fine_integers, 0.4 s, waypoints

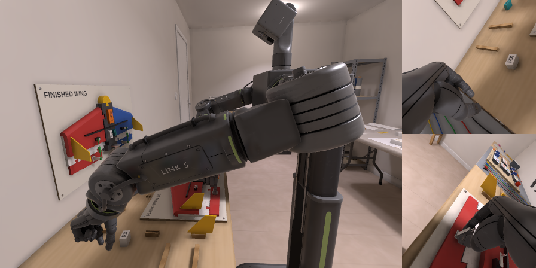R 298 70 42, -2 5 -100, 4 100 5, 0, tips 13 31 105, 13 48 106, 5 37 55, -8 35 49, -18 34 44. L 522 442 120, 0 0 -100, -91 42 0, 6, tips 13 -26 105, 13 -52 105, 6 -37 62, -8 -34 55, -18 -32 50. Base. Camera 286 770 426, 8 -97 -23, -100 -8 -3
29811,7047,4199,-592,-31179,-745,0,1251,3052,10469,1345,4761,10575,543,3669,5549,-804,3507,4859,-1805,3396,4421,52243,44153,11953,16914,-26433,-13,554,1271,-2635,10471,1334,-5236,10544,551,-3661,6195,-817,-3408,5545,-1806,-3238,4959,0,0,0

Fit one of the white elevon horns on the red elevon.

29810,7056,4196,-588,-31189,-749,733,1250,2527,10467,1248,5376,10567,543,3669,5699,-811,3431,4927,-1805,3396,4521,52227,44146,11974,16919,-26439,-24,594,1198,-2603,10474,1322,-5310,10581,549,-3663,6205,-818,-3408,5551,-1707,-3202,4899,4,5,-1
